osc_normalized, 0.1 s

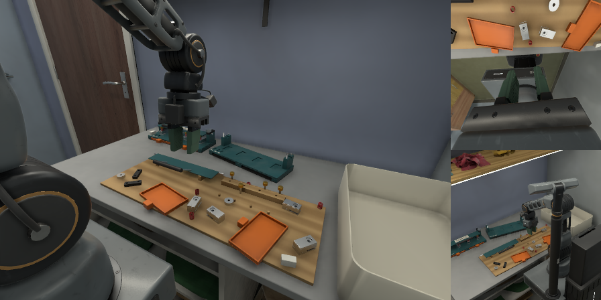R 343 -14 198, -12 -2 -99, 14 -99 1, 30. Base. Camera 11 -287 377, 81 42 -41, 46 -89 1

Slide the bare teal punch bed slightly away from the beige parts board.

[0.000, 0.000, 0.000, 0.000, 0.000, 0.000, 0.36, 0.000, 0.000, 0.000]
